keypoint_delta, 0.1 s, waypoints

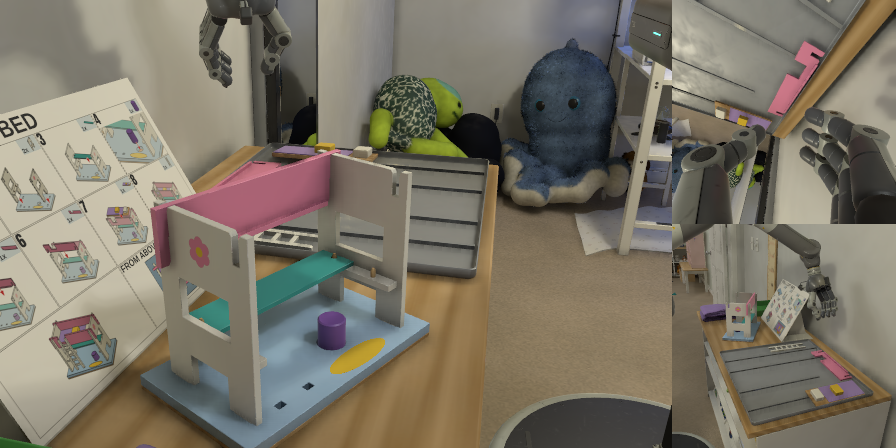R -155 181 1147, -3 92 39, -99 3 -15, 48, tips 0 -37 176, 30 35 178, 0 35 178, -30 35 178. Base. Camera 429, 0 39 92, 100 -1 0

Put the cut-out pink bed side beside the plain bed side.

R496587583490525416481506455t500500500i500500500m500499500r500501500 B500500500
